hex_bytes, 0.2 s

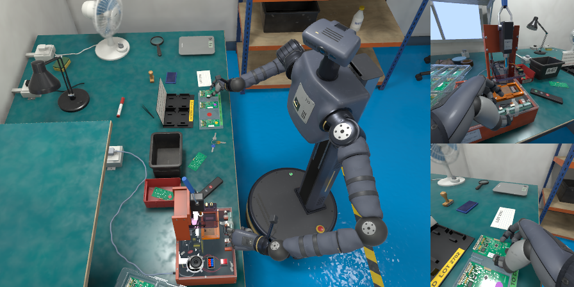R -26 1499 1448, -58 81 -3, -7 -1 100, 19, tips 15 24 124, 15 70 125, 6 45 63, -10 44 55, -22 42 50. L 75 1385 602, -20 75 63, 98 21 5, 27, tips 15 -18 125, 15 -76 126, 6 -43 74, -10 -40 66, -21 -39 59. Base. Camera 1542, 0 81 59, 100 0 0

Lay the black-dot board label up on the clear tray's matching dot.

800800800800800800F748008008008008008008008008008008008008008008006216CF71683966C82DB87800800800800800800800800800800800800800800800800800800
